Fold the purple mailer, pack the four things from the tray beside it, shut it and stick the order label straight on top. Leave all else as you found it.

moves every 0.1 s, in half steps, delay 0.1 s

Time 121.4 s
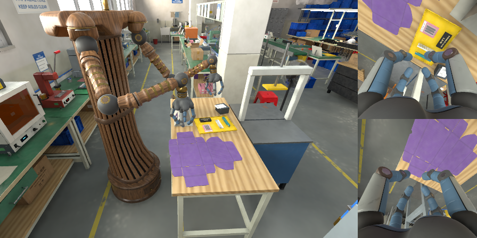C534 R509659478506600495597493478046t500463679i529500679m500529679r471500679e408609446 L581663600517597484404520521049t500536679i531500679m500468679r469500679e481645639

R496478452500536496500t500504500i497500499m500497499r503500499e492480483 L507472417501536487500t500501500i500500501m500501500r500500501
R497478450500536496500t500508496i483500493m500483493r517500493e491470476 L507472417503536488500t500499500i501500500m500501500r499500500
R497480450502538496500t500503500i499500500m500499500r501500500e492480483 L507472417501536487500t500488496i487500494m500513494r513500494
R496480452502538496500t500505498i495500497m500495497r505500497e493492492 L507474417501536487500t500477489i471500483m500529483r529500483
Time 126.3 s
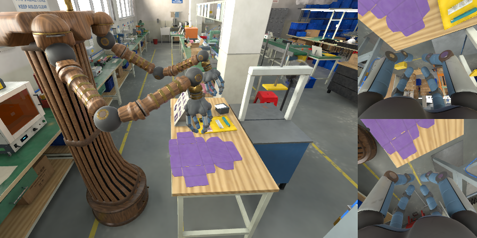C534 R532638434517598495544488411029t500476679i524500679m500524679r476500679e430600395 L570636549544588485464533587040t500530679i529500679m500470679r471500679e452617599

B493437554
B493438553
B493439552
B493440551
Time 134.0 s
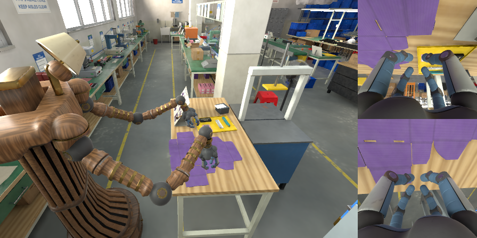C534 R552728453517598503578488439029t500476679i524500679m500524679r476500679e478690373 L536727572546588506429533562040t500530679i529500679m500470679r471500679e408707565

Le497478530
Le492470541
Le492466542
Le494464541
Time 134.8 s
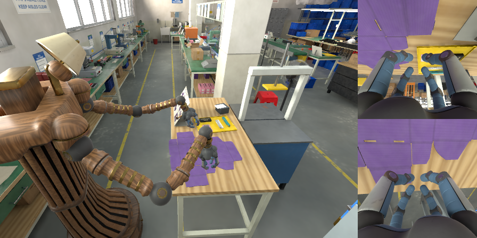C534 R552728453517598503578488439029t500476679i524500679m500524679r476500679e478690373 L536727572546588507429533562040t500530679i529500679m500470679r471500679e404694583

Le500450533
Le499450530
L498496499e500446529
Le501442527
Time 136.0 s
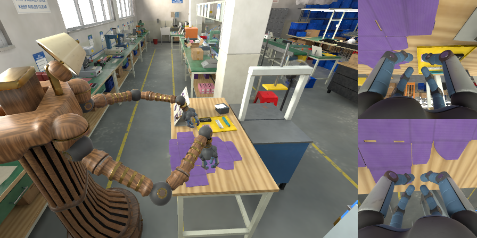C534 R552728453517598503578488439029t500476679i524500679m500524679r476500679e478690373 L536727572547588506429533562040t500530679i529500679m500470679r471500679e402665597

hold
R516536485 L518536508
R534576469500502500500 L538576518500502500500
R539596467e487526500 L543598517e539542454
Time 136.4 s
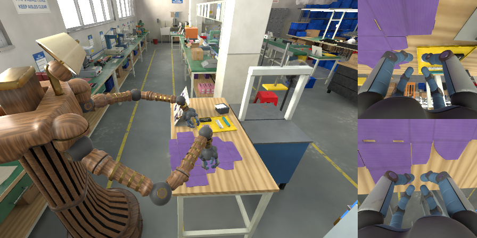C534 R555734451517598503578488439029t500476679i524500679m500524679r476500679e476693372 L539732574546588506429533562040t500530679i529500679m500470679r471500679e405669593

R532592473498502499500e489522504 L533592515e533538458
R514572484e489524506 L512572508e519536469
R494548493e488524503 L493550501e503530484
R476522495e485522493 L474524499e487520500
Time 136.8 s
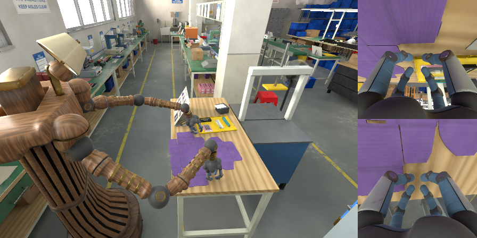C534 R560752446516599502578488438029t500476679i524500679m500524679r476500679e474698372 L545750576546589506429533563040t500530679i529500679m500470679r471500679e408676588

R462506496501500498500e484520488 L462506496e475514515
R456504495t500498501e483522485 L455502492i501500500e470512522
R454504494e483522485 L454502494t500502501e470510522
R452502495t500496502r498499501e483520485 L454502494e468510521
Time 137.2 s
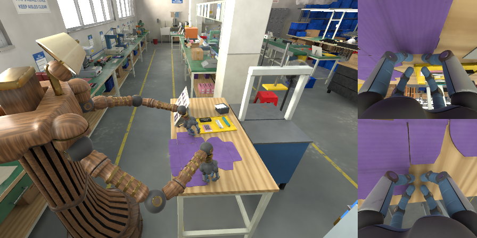C534 R553753445518598502577487438027t500478677i524500679m500524679r477501678e469703368 L537752575547588506430533563039t500528678i529500679m500470679r471500679e401678594

R454500494r497499501e484516488 L459498494t500503502
R475488497 L478486496
R494472504499500502500t500495502r497499501 L494470499497502501500
R484452526498500508500t500499500r499500500 L480448491490504498500
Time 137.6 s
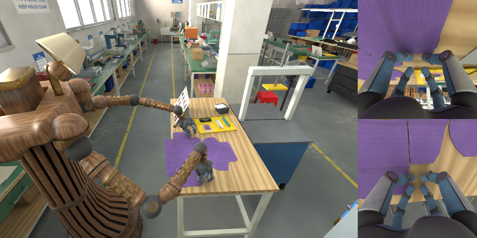C534 R546752444518598502577487438031t500474679i524500679m500524679r475500679e467704366 L531750575547588506430533563041t500531680i530500679m500470679r471500679e397677597

R460440548498500514500t500501499r501500500e536464536 L449430481484504492500t500499499
R443446566498500514500e543446531 L428430475483506490500
R439460575498500510500t500501500e547430526 L418444467483512490500
R439482580498500508500e544430529 L415470454487518490500e420524529
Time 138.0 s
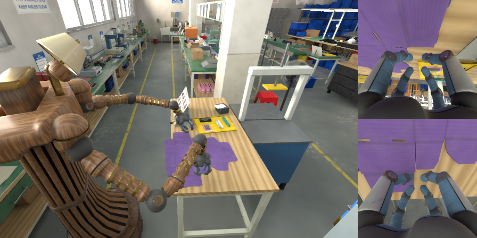C534 R538741456509600501578493438030t500474679i524500679m500524679r475500679e476694371 L520736570552586495434543562040t500530679i530500679m500470679r471500679e381679607

R441496581498500508500e531458543 L415490445490520489500e417532521
R441502581501500507500e518490557 L415502441492522488500e416540514
R439504584501500507500e513500563 L412506442492522488500e416542510
R439502584501500507500e521478560 L412504442492522488500e417542504
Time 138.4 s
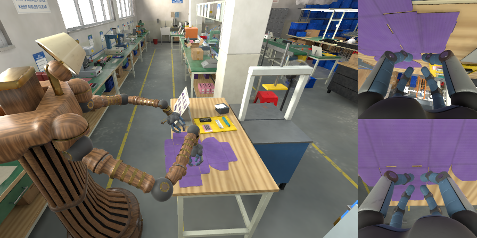C534 R525740474505600500578496438030t500475679i524500679m500524679r475500679e481689381 L501734558557580482448553567040t500530679i530500679m500470679r471500679e362686611

R441504581499500506500e518476561 L413504440493524486500e419538500
R449514567500500504500e507496556 L413506440495524487500
R460528554e498514547 L415506441494522489500
R474536532e493520530 L417510437492522488500
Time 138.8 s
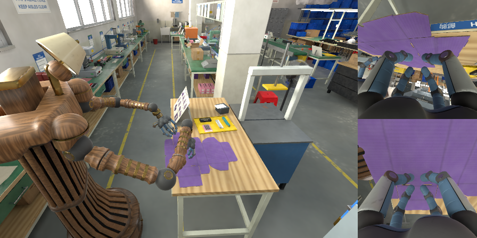C534 R513743490501600499578499438030t500475679i524500679m500524679r475500679e483687393 L483735546561573469465560572040t500530679i530500679m500470679r471500679e343694611

R486542516e492522518 L420516435493522486500
R493544506502500501500e491522511 L433528434498516481500
R494542504e491520509 L446542436501510474500
R497526503 L458554434502506468500
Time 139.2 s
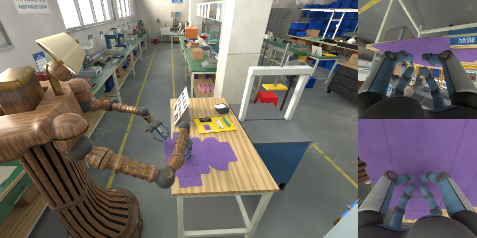C534 R511752495500600500578500438030t500475679i524500679m500524679r475500679e481691395 L467740532566563459483565574040t500530679i530500679m500470679r471500679e325705604

L469560437503502464500
L486566445505500465500
L500564458504500467500
Ri501499501 L503540475502500481500
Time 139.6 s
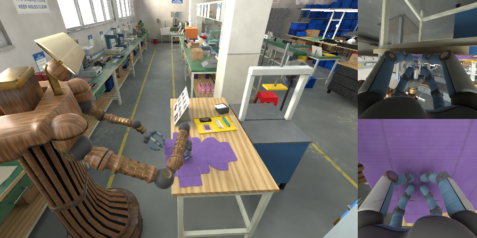C534 R510753495500600500579500438029t500476678i524500678m500524679r476500679e481691395 L462753520580545459502565576040t500530679i530500679m500470679r471500679e310722588

Rr499500501
L498500499500500500500
Ri502499501
hold
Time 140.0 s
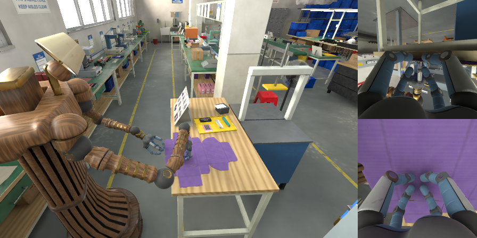C534 R510753495500600500579500438029t500476678i524500679m500524678r475500679e481691395 L463756518582540460506565576040t500530679i530500679m500470679r471500679e309723586

Rt500498501m501501501 L500498500
hold
Ri503499501
L503498499
hold
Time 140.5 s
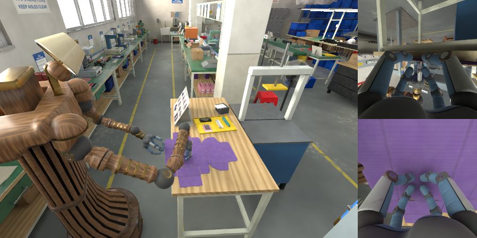C534 R510753495500600500579500438029t500476679i524500679m500524679r475500679e481691395 L463756518582540460505565576040t500530679i530500679m500470679r471500679e309723586

Rm501502501
hold
hold
Rt500498502 L519502491t500495500i495500500m500505500r505500500
Ri503499502 L542504486500502500500
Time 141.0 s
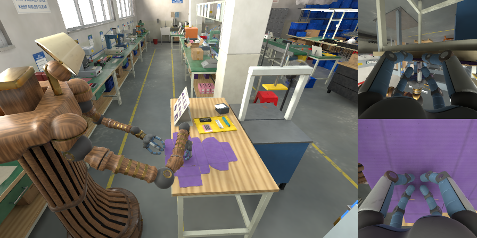C534 R510753495500600500579500438029t500476679i525500679m500524679r475500679e481691395 L465756518582540460505565576038t500529679i529500679m500471679r472500679e311724586

L551506484t500495500i495500500m500505500r506500500
Rt500497501 L546504486t500495500i495500500m500505500r506500500e550522488
Rt500496501 L527502490t500495500i495500500m500505500r506500500e528518487
L509500495t500495500i495500500m500505500r506500500e510510492
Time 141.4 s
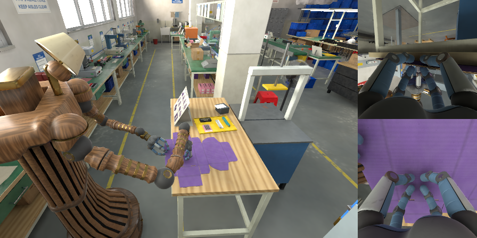C534 R510753495500600500579500438029t500476679i524499679m500525679r475500679e481691395 L474757515581540458506565576025t500522679i523500679m500477679r479500679e321727585

Ri503500501 Lt500495500i494500500m500506500r506500500e503504497
Rm501502501 Lt500495500i494500500m500506500r506500499
Lt500495500i494500499m500506499r507500499
Lt500501499i494500499m500506499r502500499
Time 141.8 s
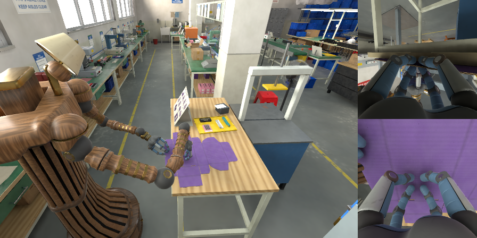C534 R510753495500600500579500438030t500475679i525499679m500525679r475500679e481691395 L474757515582540459506565576014t500517680i516500679m500483679r484500680e321728584

Lt500498499i498500499m500502499r503500498
L499500497t500489494i486500492m501514492r516501491
Lt500480488i474499482m501526482r528501482
L498498499501500503500t500475484i466499475m502534474r535502474
Ri503501501 L500488500493500515500t500477485i469499477
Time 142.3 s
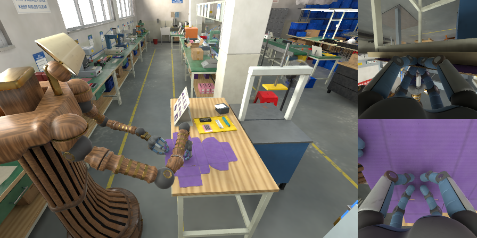C534 R510753495500600500578500438030t500475679i525499679m500525679r475500679e481691395 L474757515582540459507565576008t500514677i512501677m498486678r487498678e321728584

L504478502487500527500m504533476r534504475
L506472501487498534500t500479486e553482524
L509470500488496536500i470498478m504532476e558486518
L511470501489498534500e567480522
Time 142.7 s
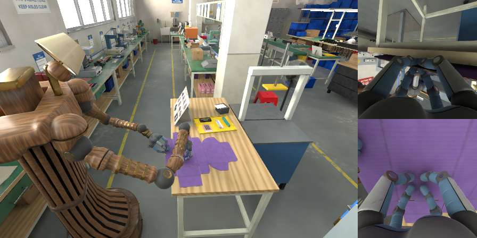C534 R510753495500600500578500438030t500475679i525500679m500525679r475500679e481691395 L475753515574550455493572569005t500512677i511501677m498488677r488498678e330725589

Ri503501502 L513470501490498535500
L515472500490498535500
L515474500493498534500m501531477r532502476
Rm501503501 L515478500495498535500
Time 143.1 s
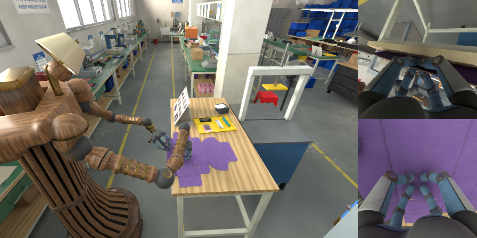C534 R510753495500600500579500438030t500475679i525500679m500525679r475500679e481691395 L478748516560564452473573563004t500512677i511501677m499489677r489499678e345718594

L517478501495498535500
L520480500495500535500
L520482500495500535500
Ri503501501 L522484501495500535500
